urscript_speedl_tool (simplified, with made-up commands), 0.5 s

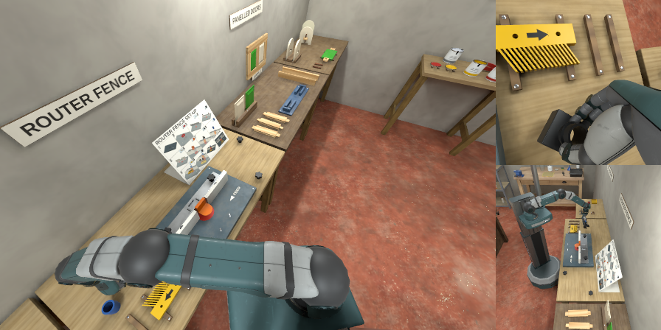R -467 826 145, -8 80 60, 10 60 -79, 26, tips 15 26 123, 21 67 125, 4 68 125. Base. Camera 925, 0 78 63, 100 0 0

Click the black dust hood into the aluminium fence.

speedl(in_tool([0.035, -0.195, 0.003, 0.00, 0.53, 0.91]), a=5)
rq_move(225)
set_thumb([0.000, 0.000, 0.002])
set_index([0.000, 0.000, 0.000])
set_middle([0.000, 0.000, 0.000])
set_base([0.000, 0.000, 0.000])
